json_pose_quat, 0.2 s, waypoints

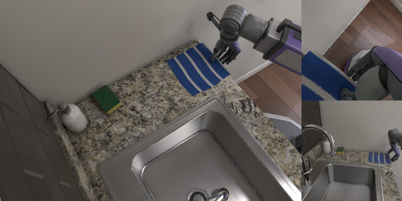R 537 -124 918, 32 32 -89, -63 -63 -45, 25, tips 15 28 122, 21 68 123, 4 68 123, -13 67 120, -28 68 108. Camera 634 484 1709, 13 -42 -90, -97 -23 -4
{"arm": {"position": [0.537, -0.124, 0.918], "rotation": [0.215, -0.898, 0.372, -0.091], "gripper": 0.025, "thumb": [0.015, 0.028, 0.122], "index": [0.021, 0.068, 0.123], "middle": [0.004, 0.068, 0.123], "ring": [-0.013, 0.067, 0.120], "little": [-0.028, 0.068, 0.108]}}

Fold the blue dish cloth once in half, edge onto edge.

{"arm": {"position": [0.539, -0.123, 0.920], "gripper": 0.019, "thumb": [0.015, 0.031, 0.122], "index": [0.021, 0.064, 0.123], "middle": [0.004, 0.064, 0.123], "ring": [-0.013, 0.063, 0.120], "little": [-0.028, 0.065, 0.108]}}
